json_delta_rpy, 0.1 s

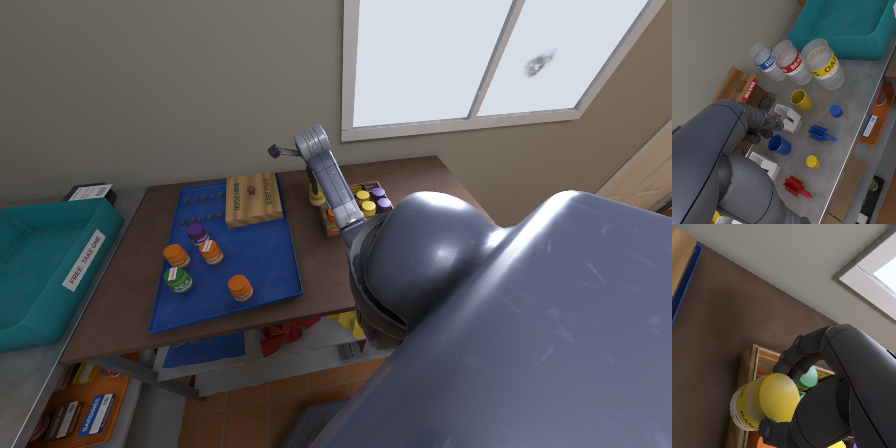R 479 -549 171, -1 0 -100, 52 -86 0, 41, tips 15 18 124, 24 74 125, 6 74 125, -10 43 56, -22 42 51. L 429 355 346, 0 0 -100, -99 -15 0, 96, tips 15 12 123, 21 -106 124, 4 -106 125, -13 -107 122, -28 -104 102. Base. Head -56 47. Camera 78 -66 662, 38 -56 -73, -83 -56 0

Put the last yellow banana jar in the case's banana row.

{"right": {"position": {"x": -6.2, "y": -21.9, "z": -0.7}, "rotation": {"roll": -0.4, "pitch": -0.1, "yaw": -3.3}, "grip": 0.27}}
